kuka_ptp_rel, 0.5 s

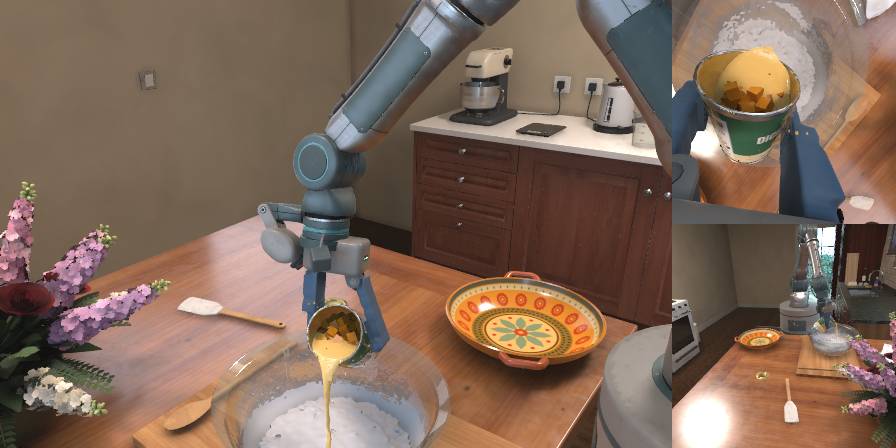R joints -20 28 110 21 41 75, 516 232 196, -7 23 -97, 94 34 1, 79. Torso joints 336. Camera 45 725 644, 61 -70 -37, -76 -65 -3

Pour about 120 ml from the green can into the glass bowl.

PTP_REL {A1 -3.53, A2 0.18, A3 -0.58, A4 -11.23, A5 -0.94, A6 11.99}
GRIP(69.7)
